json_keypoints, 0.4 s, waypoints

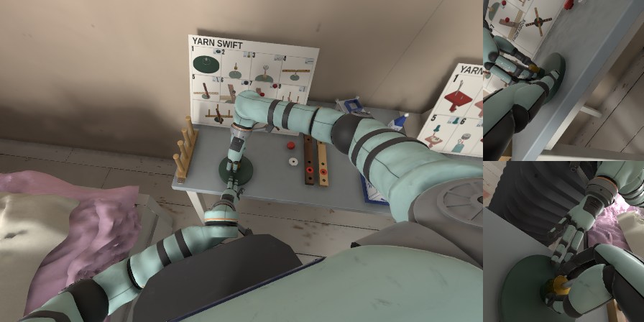R 432 -139 41, 0 -1 -100, -71 70 -1, 20, tips 14 24 104, 18 57 105, 3 57 105. L 323 -71 1, 9 11 -99, -86 51 -3, 25, tips 46 -87 63, 22 -121 81, 3 -129 85. Base. Camera 110 -17 671, 46 -19 -87, -33 -94 4
{"right": {"points": [431.6, -137.6, 160.7, 446.1, -153.3, 40.9, 417.4, -124.9, 40.5], "thumb": [14.0, 24.0, 104.0], "index": [18.4, 56.9, 105.1], "middle": [2.9, 57.2, 104.9]}, "left": {"points": [311.7, -83.6, 119.6, 303.8, -59.2, 0.2, 342.5, -81.9, 1.4], "thumb": [46.1, -87.5, 62.7], "index": [22.4, -121.0, 81.2], "middle": [3.4, -128.8, 85.4]}, "base": [0.0, 0.0, 0.000]}

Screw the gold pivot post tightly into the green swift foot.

{"right": {"points": [431.3, -137.2, 160.6, 429.8, -151.0, 40.8, 432.3, -125.6, 40.5], "thumb": [14.2, 42.0, 98.0], "index": [17.1, 43.8, 101.2], "middle": [3.3, 51.3, 103.0]}, "left": {"points": [314.3, -83.6, 115.7, 309.6, -61.4, -3.1, 335.4, -76.4, -3.2], "index": [22.0, -120.3, 81.5], "middle": [5.7, -121.3, 93.5]}, "base": [0.1, 0.2, 0.000]}
